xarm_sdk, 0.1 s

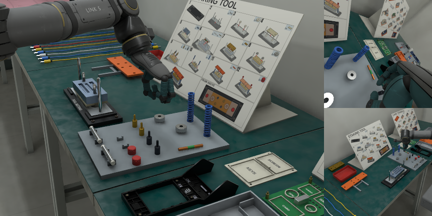R 519 -180 90, -1 1 -100, 31 -95 -1, 7, tips 14 25 90, 15 52 91, 5 36 63. Base. Camera 176 -867 434, 41 81 -42, 89 -45 1
arm.set_servo_cartesian([518.8, -180.0, 89.8, -179.5, 0.4, 18.0])
arm.set_gripper_position(76)
arm.move_thumb(14.2, 24.6, 90.1)
arm.move_index(14.9, 52.3, 90.7)
arm.move_middle(5.3, 36.5, 62.6)
base.move(0.0, 0.0, 0.0)

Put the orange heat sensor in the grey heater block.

arm.set_servo_cartesian([532.4, -218.4, 74.8, -180.2, 0.1, 6.5])
arm.set_gripper_position(93)
arm.move_thumb(14.3, 24.0, 90.2)
arm.move_index(14.2, 55.0, 92.0)
arm.move_middle(5.3, 36.6, 63.0)
